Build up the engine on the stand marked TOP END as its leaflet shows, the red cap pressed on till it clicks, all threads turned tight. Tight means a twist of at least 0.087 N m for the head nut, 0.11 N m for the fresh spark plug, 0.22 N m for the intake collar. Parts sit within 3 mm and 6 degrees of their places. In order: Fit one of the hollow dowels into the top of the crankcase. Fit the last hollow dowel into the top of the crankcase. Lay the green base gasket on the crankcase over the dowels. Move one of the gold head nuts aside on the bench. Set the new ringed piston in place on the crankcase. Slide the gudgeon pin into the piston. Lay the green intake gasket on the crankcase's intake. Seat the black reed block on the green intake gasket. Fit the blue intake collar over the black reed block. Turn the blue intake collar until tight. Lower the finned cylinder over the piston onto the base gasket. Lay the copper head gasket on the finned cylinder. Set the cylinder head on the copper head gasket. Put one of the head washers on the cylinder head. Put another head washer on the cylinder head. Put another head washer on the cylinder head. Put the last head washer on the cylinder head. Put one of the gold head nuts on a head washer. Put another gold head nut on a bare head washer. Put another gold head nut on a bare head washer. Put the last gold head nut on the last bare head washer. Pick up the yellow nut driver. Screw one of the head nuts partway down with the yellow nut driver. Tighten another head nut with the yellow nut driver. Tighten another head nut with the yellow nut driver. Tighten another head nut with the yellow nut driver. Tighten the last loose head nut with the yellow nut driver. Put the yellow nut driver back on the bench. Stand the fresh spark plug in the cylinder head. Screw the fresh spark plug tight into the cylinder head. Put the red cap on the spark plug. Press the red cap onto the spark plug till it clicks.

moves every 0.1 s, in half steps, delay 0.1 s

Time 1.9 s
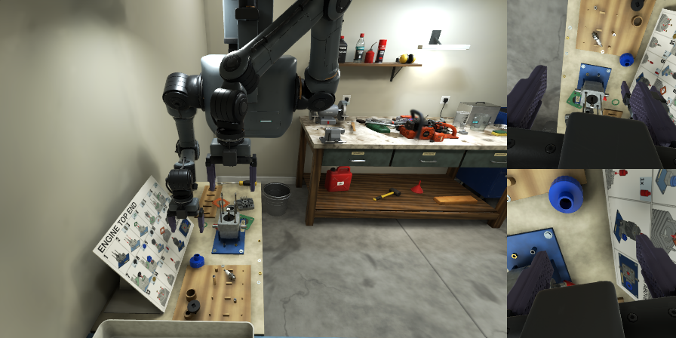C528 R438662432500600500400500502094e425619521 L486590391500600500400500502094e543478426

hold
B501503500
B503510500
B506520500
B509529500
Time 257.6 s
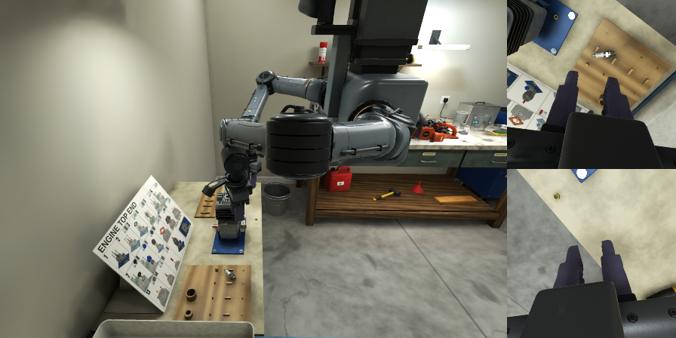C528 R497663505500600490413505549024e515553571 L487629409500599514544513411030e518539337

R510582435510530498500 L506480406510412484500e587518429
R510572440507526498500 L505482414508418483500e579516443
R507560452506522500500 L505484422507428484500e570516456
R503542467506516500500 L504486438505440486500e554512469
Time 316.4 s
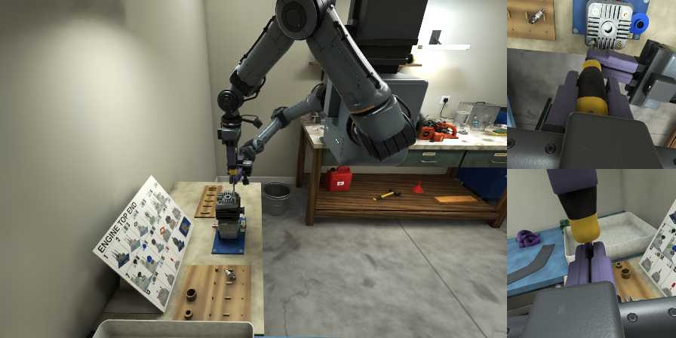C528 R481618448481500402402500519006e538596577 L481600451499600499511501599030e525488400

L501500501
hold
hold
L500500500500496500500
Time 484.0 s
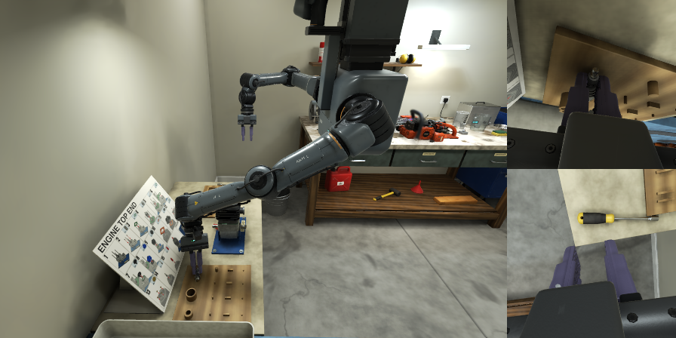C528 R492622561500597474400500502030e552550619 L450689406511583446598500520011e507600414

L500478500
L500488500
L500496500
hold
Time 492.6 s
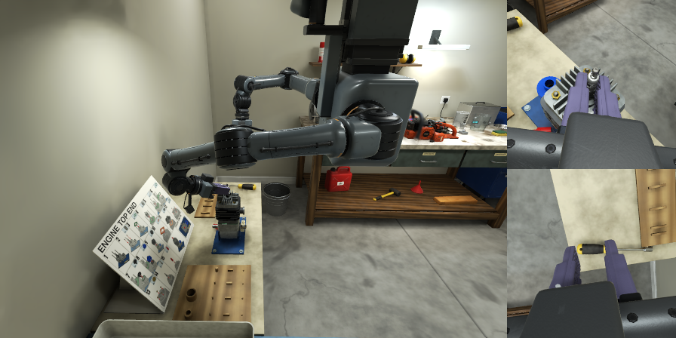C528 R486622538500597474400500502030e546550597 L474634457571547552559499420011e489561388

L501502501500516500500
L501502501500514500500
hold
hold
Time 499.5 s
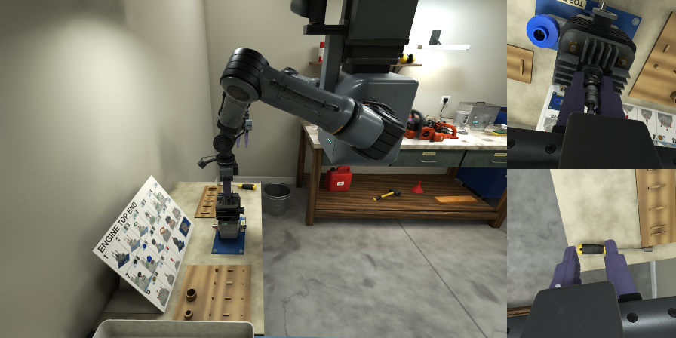C528 R486622538500597474400500502030e546550597 L474638458500600500498500400018e495522402

L504502498499610499500e499502499
L504502498499610499500e500500500
L504502498499610499500e500500500
L503502497499608499500e501498501
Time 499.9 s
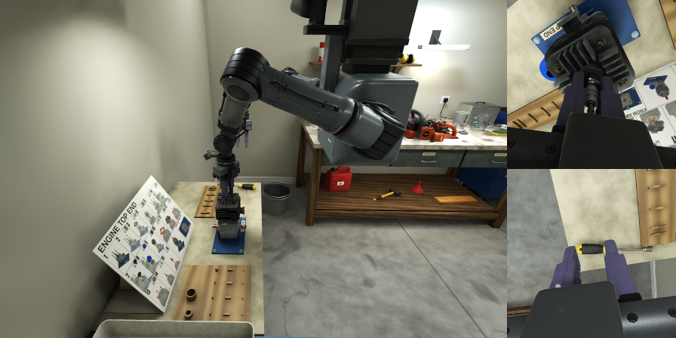C528 R486622538500597474400500502030e546550597 L474638458499600500425500434018e495521402

L503502497499608499500e500500500
L503502497499610499500e497504497
L503502497499610499500e499502499
L503502497499610499500e499502499
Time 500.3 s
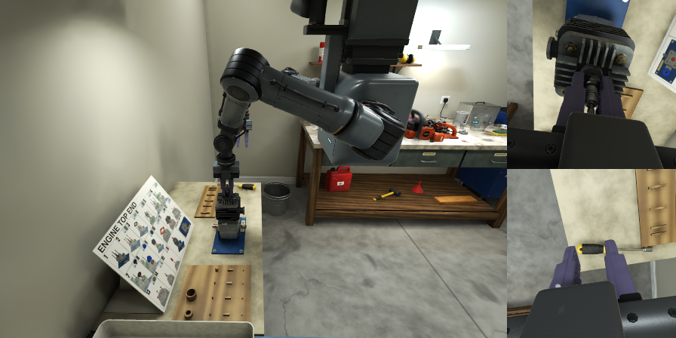C528 R486622538500597474400500502030e546550597 L474638458500600500401499510018e495522402

L503502497499608499500e500500500
L501502499499608499500e500500503
L501502499499608499500
L501502499499610499500
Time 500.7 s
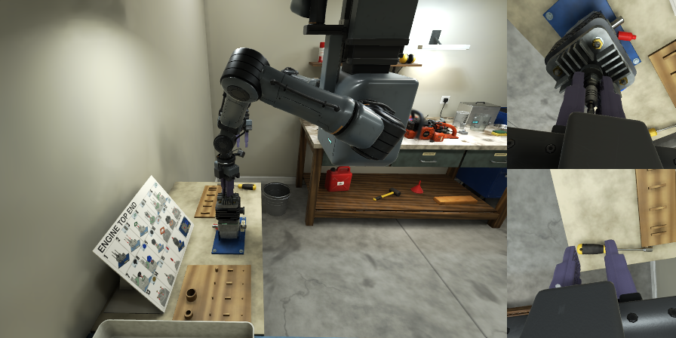C528 R486622538500597474400500502030e546550597 L475638458500600500440500580018e495521402

L501502499500606500500
L501502499500586500500
L501502499500562500500e522470538
L501502499500534500500
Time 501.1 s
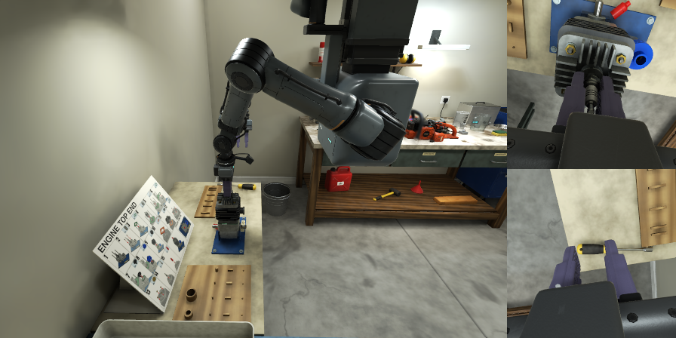C528 R486622538500597474400500502030e546550597 L475638458500600500506500600018e497517406

hold
hold
L501502499499498499512
hold
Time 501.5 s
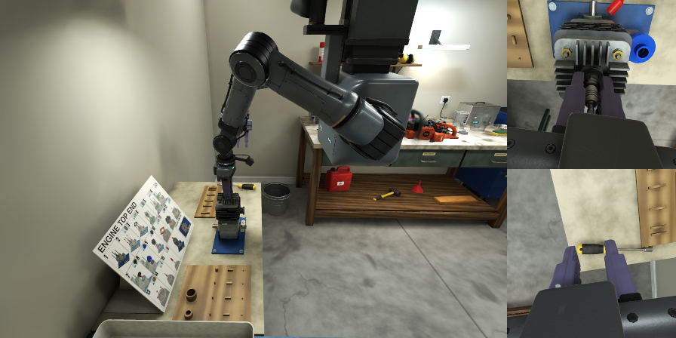C528 R486622538500597474400500502030e546550597 L475638458500600500516500599018e500513410

hold
hold
hold
hold
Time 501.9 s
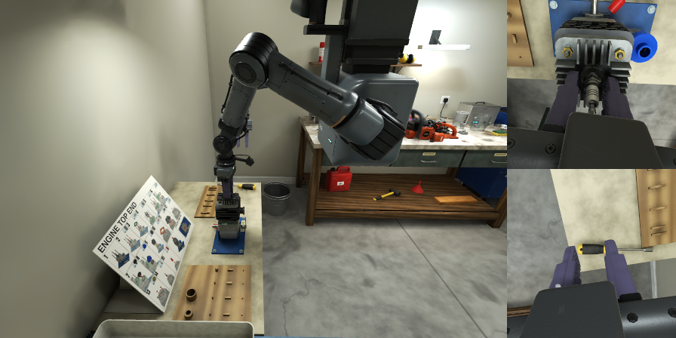C528 R486622538500597474400500502030e546550597 L475639457501600500516500599030e500514410

L499498501499496501500
L499498501499476501500
L499500501501452501500
L499500499501424501500
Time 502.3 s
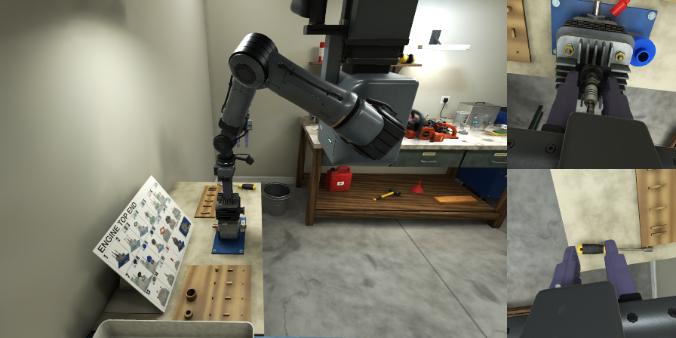C528 R486622538500597474400500502030e546550597 L475638458500600500503500600030e499514410

L500500500500402500500
L500500500500392500500e477540464
L500500500500390500500
L501500499500388500500
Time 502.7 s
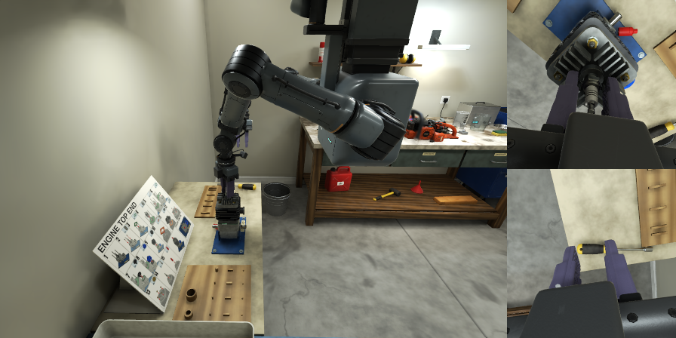C528 R486622538500597474400500502030e546550597 L475638458500600500435500576030e496520403

L500502500500390500500
L500502500500390500500
L500500500500390500500
L500500500500390500500
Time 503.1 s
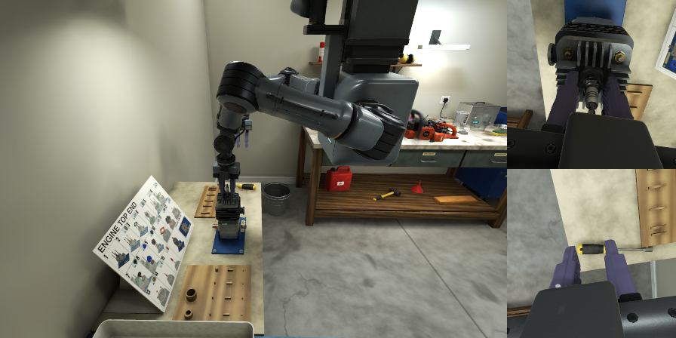C528 R486622538500597474400500502030e546550597 L475638457500600500400500502030e492528397

L500500500499390501500
L500500500499390501500e494524489
L500500500500390500500
L500500500500390500500e496520493
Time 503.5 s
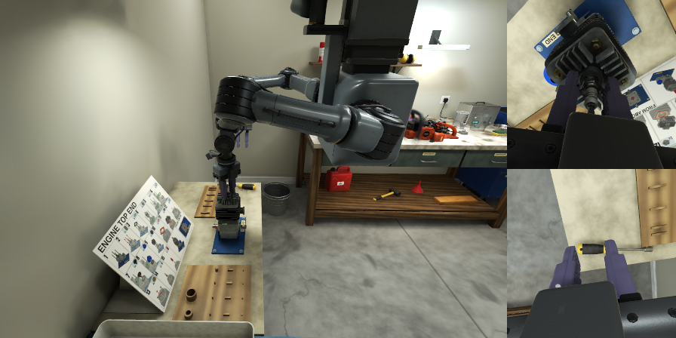C528 R486622538500597474400500502030e546550597 L475638457500600500431500427030e490534394

L500500500500390500500
L500500500500390500500e497518494
L500502500500390500500
L499500501500390500500e497520494
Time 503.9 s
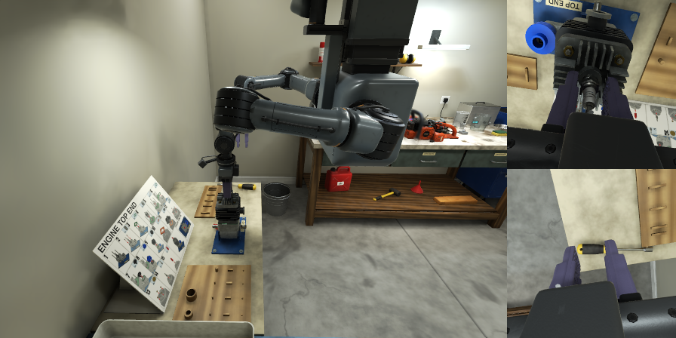C528 R486622538500597474400500502030e546550597 L475638457500600500508500400030e489539392

L500500500500390500500e500500500
L500500500499390501500e500496503
L500500500500390500500e500500503
L501500501500390500500e500500500
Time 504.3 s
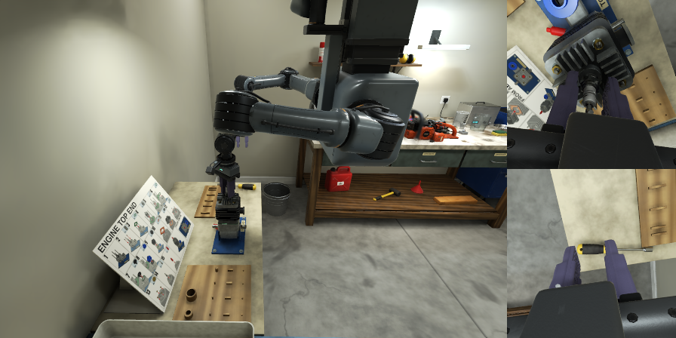C528 R486622538500597474400500502030e546550597 L475638457500600500579500439030e489541391

L500500500500388500500e501494501
L500500500500388500500e500500500
L500500500500390500500e499508499
L500500500500390500500e500500500
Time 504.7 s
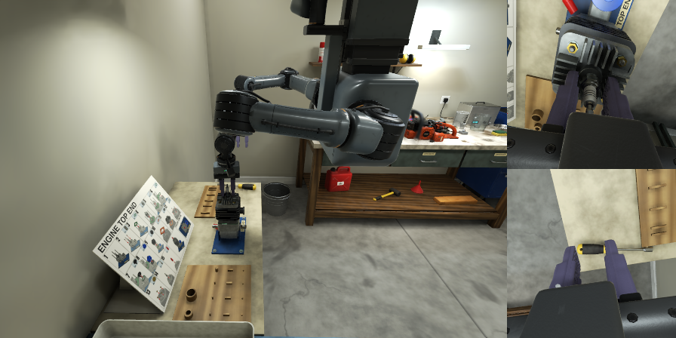C528 R486622538500597474400500502030e546550597 L475638457500600500598500518030e489540391

L500500500500390500500
L500500500500390500500e500500500
L500500500500392500500e500500500
L500500500500412500500
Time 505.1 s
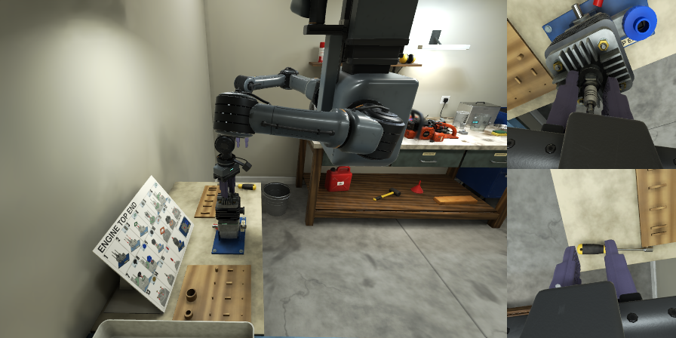C528 R486622538500597474400500502030e546550597 L475638457500600500553500585030e489541391

L500500500500438500480
L500500500500466500500
hold
hold
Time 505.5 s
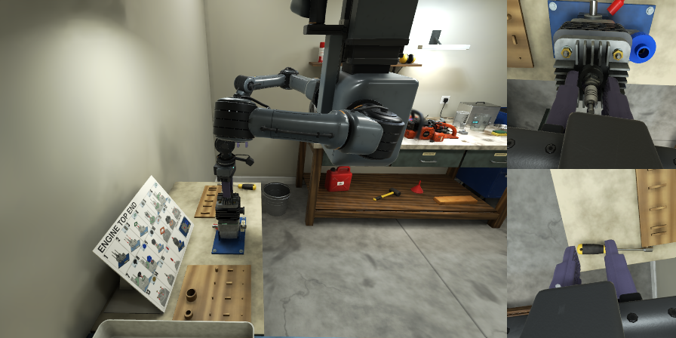C528 R486622538500597474400500502030e546550597 L475638458500600500516500599027e489544390

hold
hold
L500500500500504500500
L500500500500524500500e502488504
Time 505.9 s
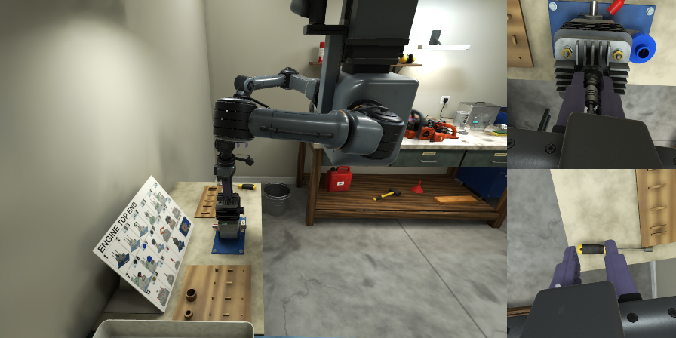C528 R486622538500597474400500502030e546550597 L475638458500600500516500599018e489544390

L500500500500548500500
L500500500500576500500
L500500500500598500500e504472510
L500500500500608500500
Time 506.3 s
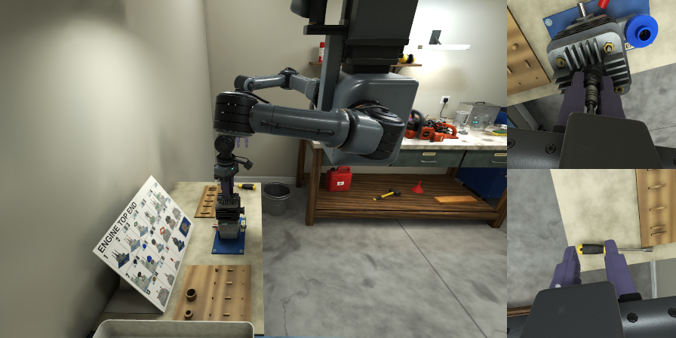C528 R486622538500597474400500502030e546550597 L475638457500600500557500582018e489541391

L500500500500612500500
L501500501500610500500e506470514
L501500501500610500500
L501500501500612500500
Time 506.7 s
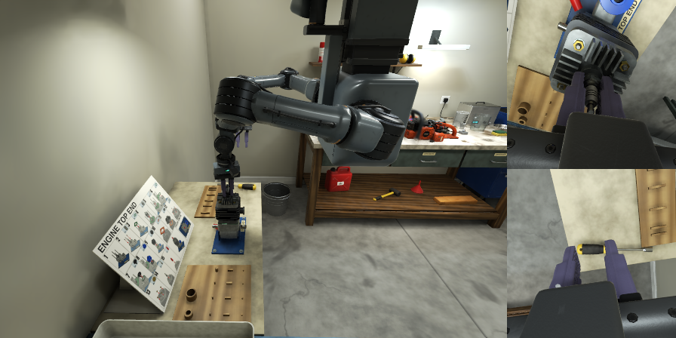C528 R486622538500597474400500502030e546550597 L474638457500600500599500513018e490535394

L501500501500610500500e509468520
L503500500500610500500
L503500500500610500500
L503500500499612499500e513468524
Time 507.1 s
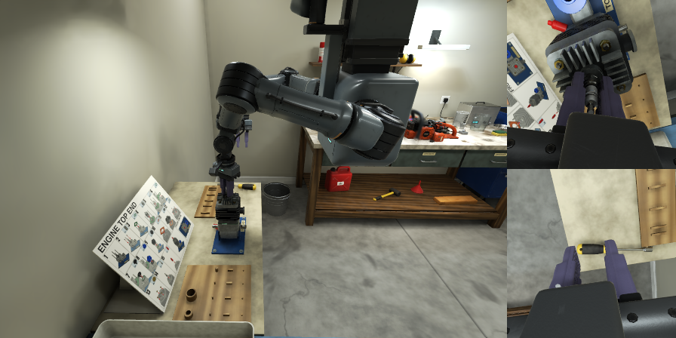C528 R486622538500597474400500502030e546550597 L474638457500600500576500435018e492528397

L503500500499612499500
L503500500500610500500e509480517
L504500498500610500500e504488510
L504500498500610500500e500500503
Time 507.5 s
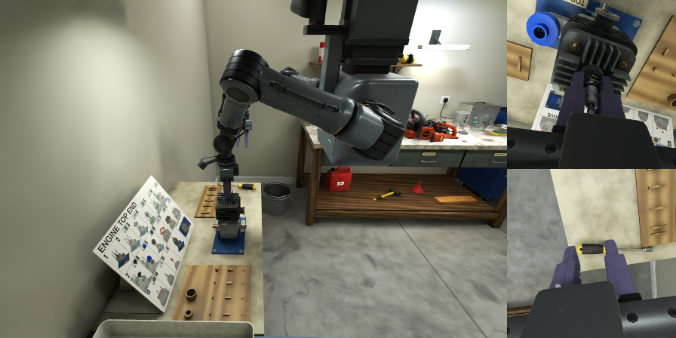C528 R486622538500597474400500502030e546550597 L474639458500600500502500400018e494522401

L504500498499610499500e498504496
L504500498499612499500e500502500
L504500498499612499500e499502499
L503500497499610499500
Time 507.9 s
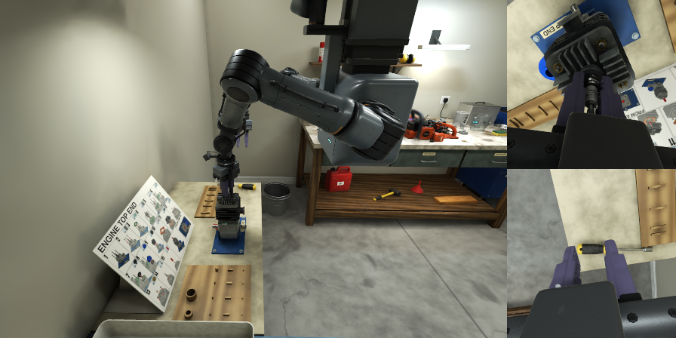C528 R486622538500597474400500502030e546550597 L474639458499600500427500432018e495522402

L503500497499610499500e501498501
L503500497499610499500e498504496
L503500497499610499500e500500500
L503500497499610499500e500500500
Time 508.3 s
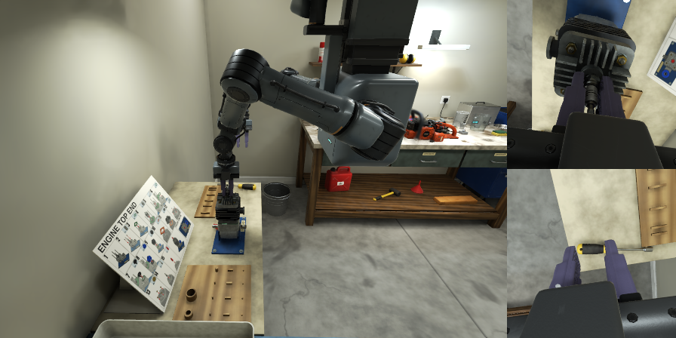C528 R486622538500597474400500502030e546550597 L474639458500600500400500508018e495522402

L503500497499610499500e500500503
L501500496499610499500e500498503
L500500497499610499500
L500502497500610500500
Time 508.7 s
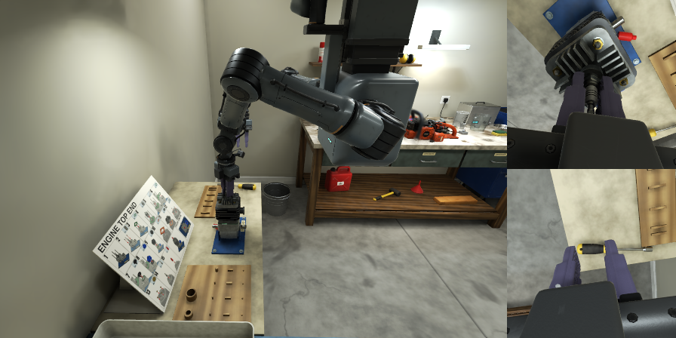C528 R486622538500597474400500502030e546550597 L475639458500600500439500579018e495522402

L500500497500606500500
L500500497499586501500
L501502499499562501500e521472536
L501500499499534499500
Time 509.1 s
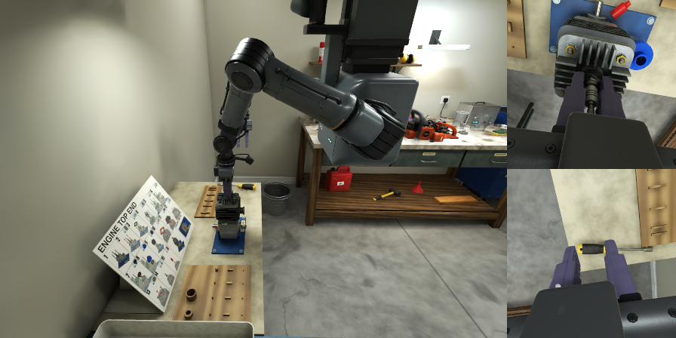C528 R486622538500597474400500502030e546550597 L475639458500600500506500600018e497517406

Le510490515
L501500499499502501500
hold
hold
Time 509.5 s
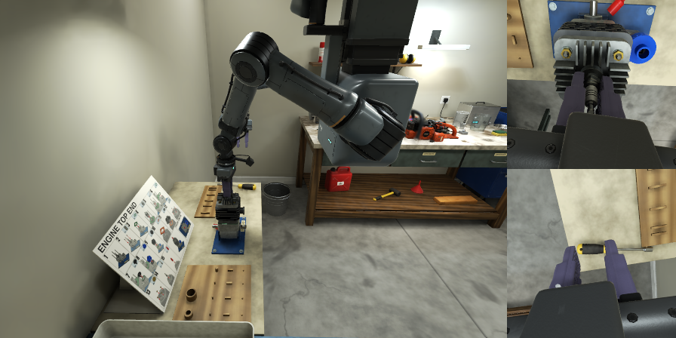C528 R486622538500597474400500502030e546550597 L475639458500600500516500599018e500513411

L500500500500498500512
hold
hold
hold
L500500500
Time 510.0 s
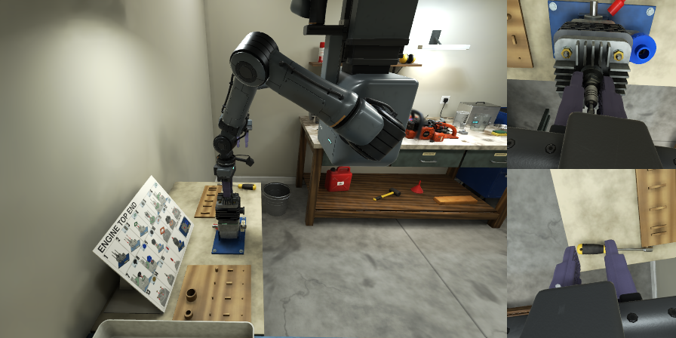C528 R486622538500597474400500502030e546550597 L475639458500600500515500599027e500513411

hold
L500500500500496500500
L500500500500478500500
L500500500500452500500
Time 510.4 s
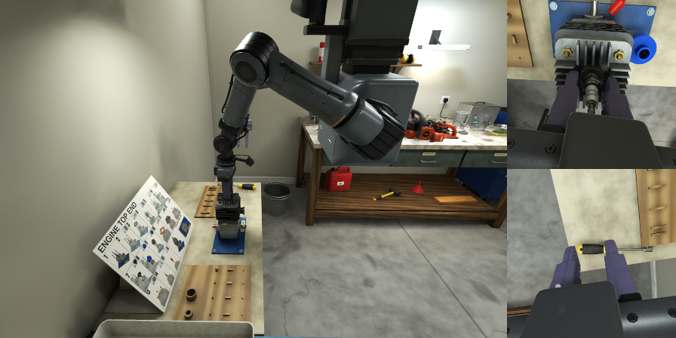C528 R486622538500597474400500502030e546550597 L475639458500600500514500599030e500513410

L500500500500424500500
L500500500500402500500
L500500500500392500500e475542460
L500500500500390500500
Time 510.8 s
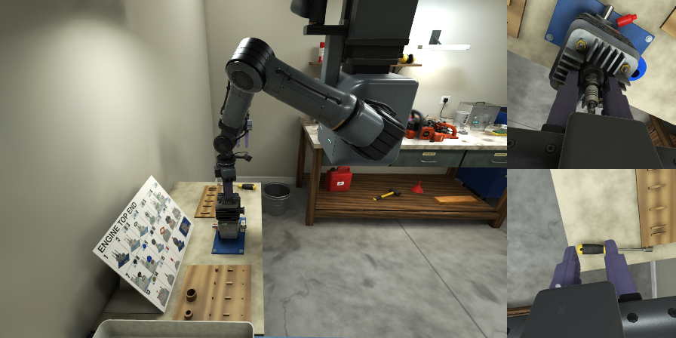C528 R486622538500597474400500502030e546550597 L475639458500600500462500592030e497517406

L499500499500390500500
L499500501500390500500
L500500500500390500500
L500500500500390500500
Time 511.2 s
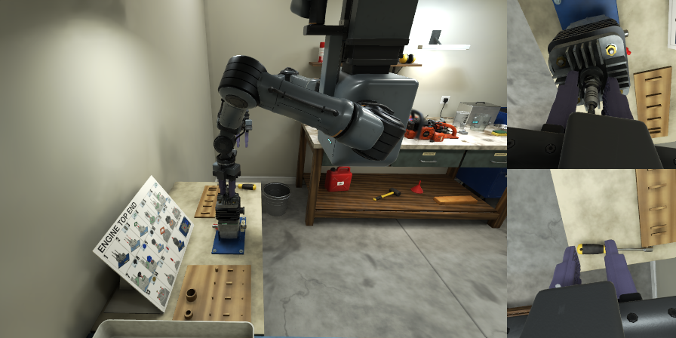C528 R486622538500597474400500502030e546550597 L475639458500600500406500533030e493526399

L500500500500390500500
L500502500500390500500
L500502500499388501500
L500500500499388501500e494524492
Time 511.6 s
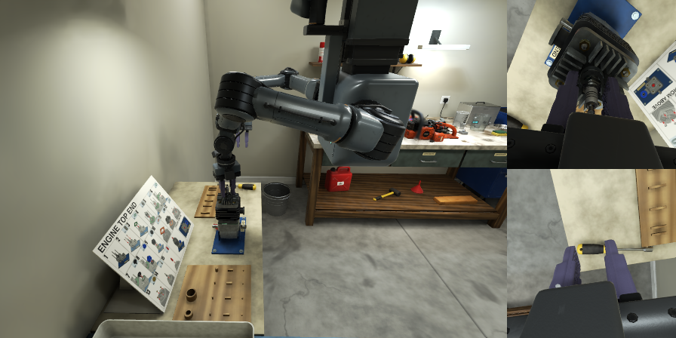C528 R486622538500597474400500502030e546550597 L475639458500600500412500452030e491533394

L500500500500390500500e497512494
L500500500500390500500
L500500500500390500500
L501500501500390500500e496526490
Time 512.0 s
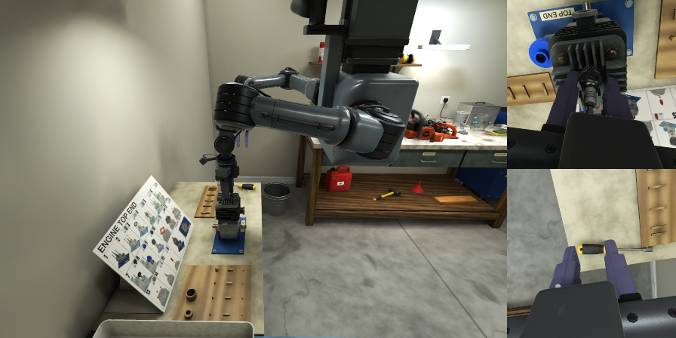C528 R486622538500597474400500502030e546550597 L474639457500600500477500403030e490538393

L500500500500390500500e498512496
L500500500500390500500e500500500
L500500500500390500500e500500500
L499500501500390500500e500498503
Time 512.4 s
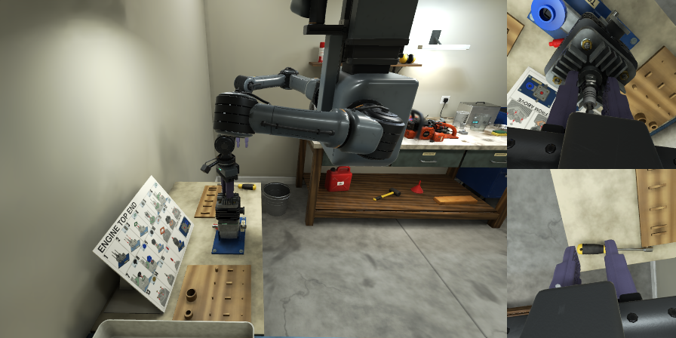C528 R486622538500597474400500502030e546550597 L475639457500600500557500418030e489541391

L500500500500390500500e502496504
L500500500500390500500e501492501
L500500500500388500500e500500500
L500500500500388500500e499508499
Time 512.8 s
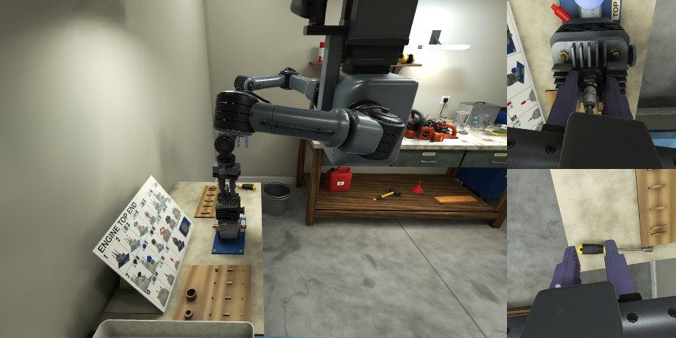C528 R486622538500597474400500502030e546550597 L475639458500600500599500487030e489541391

L501500499500390500500e500502500
L500500500500390500500
L500500500500390500500e500500503
L500500500500394500500
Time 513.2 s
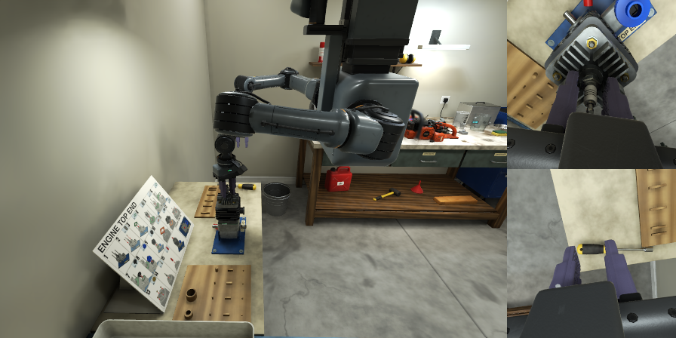C528 R486622538500597474400500502030e546550597 L475639458500600500576500565030e489542391

L500500500500412500500e499510499
L500502500500436500480
L500500500500466500500
hold
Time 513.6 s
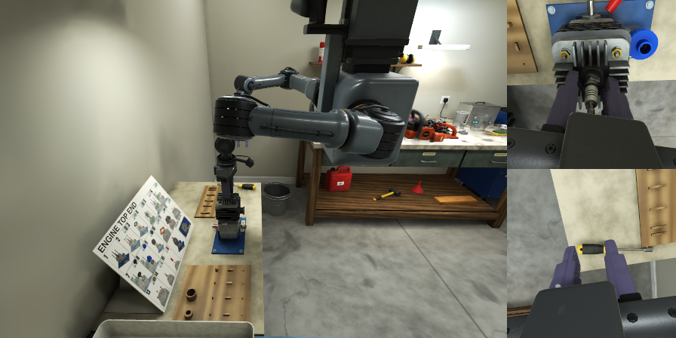C528 R486622538500597474400500502030e546550597 L475639457500600500520500598030e489543391

hold
hold
hold
L500500500500504500500
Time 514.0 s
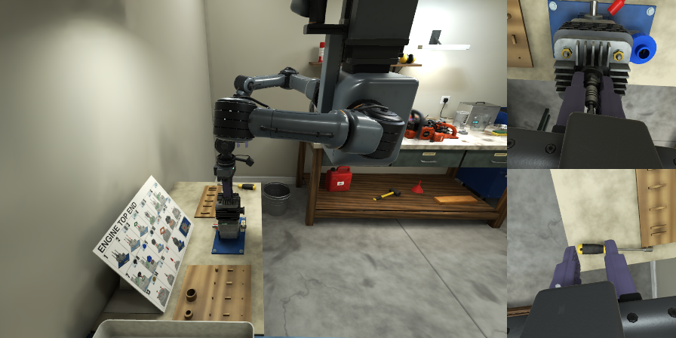C528 R486622538500597474400500502030e546550597 L475639458500600500515500599018e489544391

L500500500500524500500
L500500500500548500500
L500500500500576500500e503478508
L500500500500598500500
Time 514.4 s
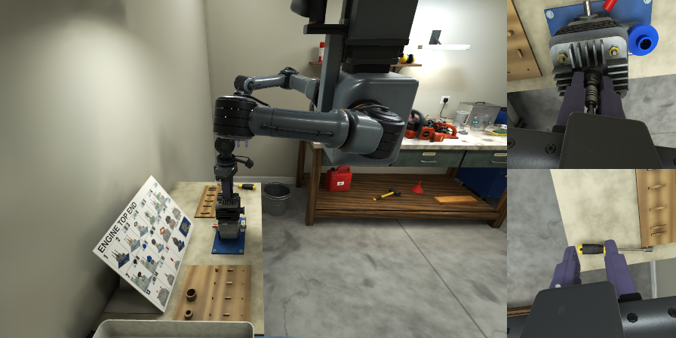C528 R486622538500597474400500502030e546550597 L475639458500600500540500591018e489543391

L500500500500608500500e506466511
L500500500500612500500
L501500501500612500500
L501500501500610500500
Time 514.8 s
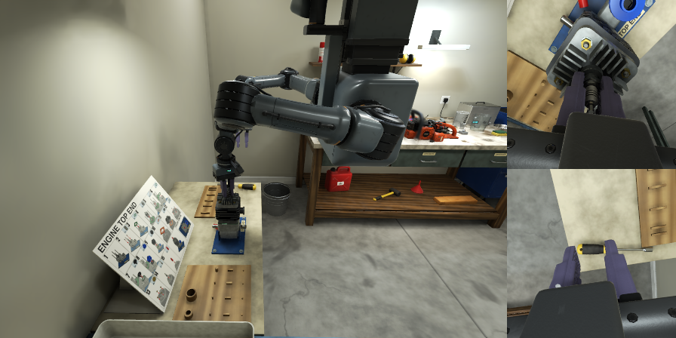C528 R486622538500597474400500502030e546550597 L474639457500600500594500533018e490536393

L501500501500610500500e507470518
L501500501500610500500
L501500501500610500500e510466521
L503500500499612499500
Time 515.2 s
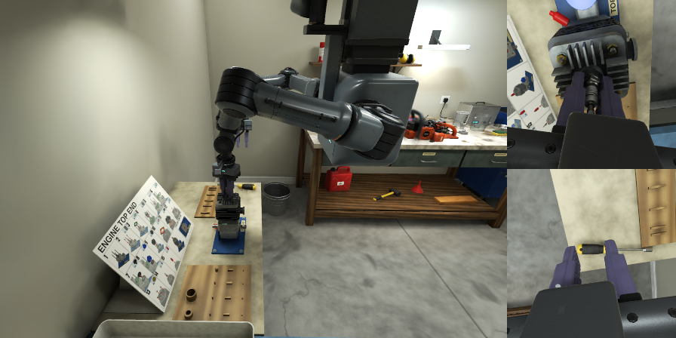C528 R486622538500597474400500502030e546550597 L474639457500600500588500453018e491530396

L503500500499612499500
L504500501500610500500e513468524
L503500500500610500500e510478518
L504500498499612499500e506488508
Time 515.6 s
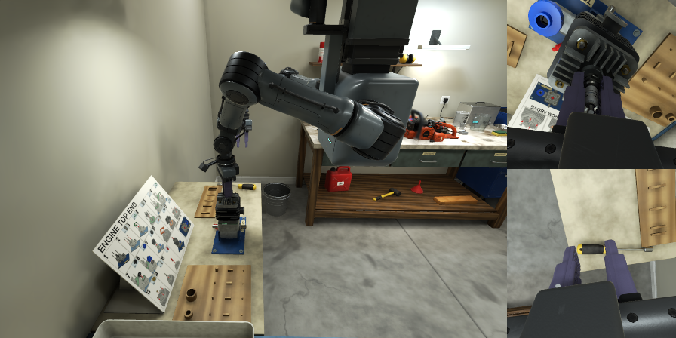C528 R486622538500597474400500502030e546550597 L474639458499600500523500403018e494523401

L504500498499610499500e500500500
L504500498499610499500e498502496
L504500498499610499500e500500500
L504500498499610499500e500500500
